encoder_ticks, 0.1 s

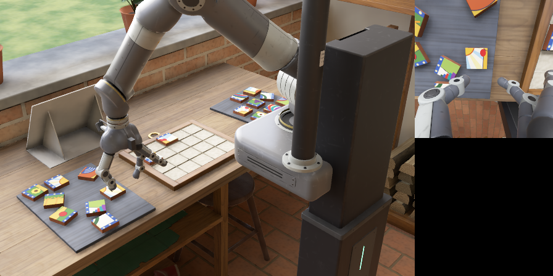R joints -68 42 -33 113 27 42 89, 434 325 75, 0 0 -100, 2 -100 0, 60, tips 0 -43 176, 30 124 158, 0 41 178, -30 122 159. Torso joints 820. Base. Camera -649 971 906, 65 -58 -49, -67 -74 -2
1274,2525,1676,3335,2355,2521,3056,60,0,-43,176,30,124,158,0,41,178,-30,122,159,820,0,0,2048

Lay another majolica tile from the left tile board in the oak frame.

1200,2546,1675,3303,2356,2539,3133,61,0,-43,176,30,124,157,0,40,178,-30,125,157,820,0,0,2048
